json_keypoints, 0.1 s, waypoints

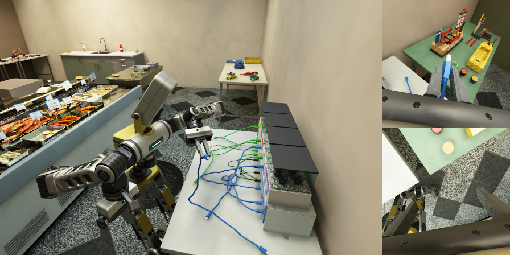R 351 -460 360, 0 0 -100, 0 -100 0, 110. L 441 -102 426, 65 -62 -43, -69 -73 0, 16. Base. Camera 760 -750 911, -45 77 -45, 87 50 -2
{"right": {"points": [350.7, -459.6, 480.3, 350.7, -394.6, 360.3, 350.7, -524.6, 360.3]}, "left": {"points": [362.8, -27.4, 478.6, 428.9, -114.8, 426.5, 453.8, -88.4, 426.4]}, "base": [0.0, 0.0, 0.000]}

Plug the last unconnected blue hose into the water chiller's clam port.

{"right": {"points": [350.6, -459.9, 480.6, 350.6, -394.9, 360.6, 350.6, -524.9, 360.6]}, "left": {"points": [333.9, -5.4, 534.1, 404.4, -85.9, 478.9, 418.3, -71.1, 478.8]}, "base": [0.3, 0.2, -0.001]}
